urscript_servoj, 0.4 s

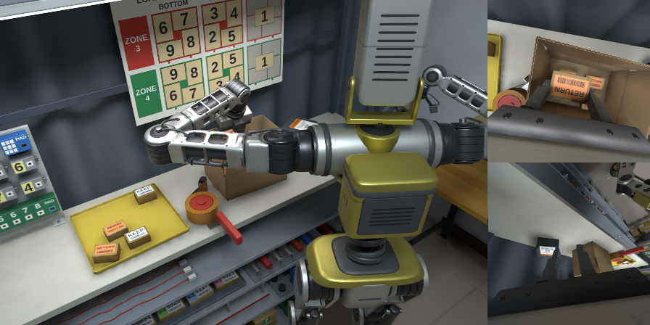R joints 61 64 -50 117 99 -75 -34, 421 -177 212, 19 55 -81, -98 17 -11, 30. L joints 80 80 -72 128 74 -91 -109, 391 346 188, 31 15 -94, 43 -90 0, 65. Torso joints 460. Base. Camera -729 325 890, 81 -2 -59, -4 -100 -3
servoj([1.0728, 1.1182, -0.8754, 2.0416, 1.7303, -1.3024, -0.5931]) # right
rq_move(186) # right
servoj([1.3959, 1.4017, -1.2647, 2.2304, 1.2978, -1.5884, -1.8945]) # left
rq_move(104) # left
set_torso([0.460])
set_base([0.000, 0.000, 0.0000])

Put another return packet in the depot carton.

servoj([1.0747, 1.1179, -0.8746, 2.0415, 1.7315, -1.3043, -0.5921]) # right
servoj([1.2888, 1.3800, -1.4935, 2.1676, 1.0732, -1.3321, -1.8382]) # left
rq_move(108) # left
set_base([0.000, 0.000, 0.0001])
